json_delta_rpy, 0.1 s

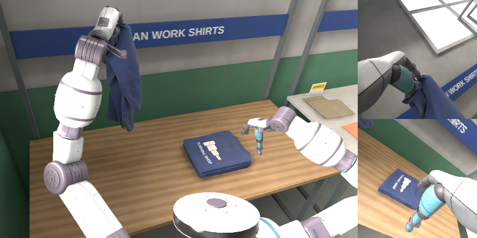R 588 -429 315, 0 0 -100, 100 0 0, 119, tips 21 -14 152, 30 130 154, 6 130 155. L 874 134 809, 79 -37 -50, -45 21 -87, 1, tips 21 -47 152, 32 -67 155, 6 -68 155. Base. Camera -255 331 1262, 72 -31 -62, -34 -94 8

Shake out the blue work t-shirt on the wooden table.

{"left": {"position": {"x": -0.4, "y": -0.1, "z": -2.7}, "grip": 0.00}}
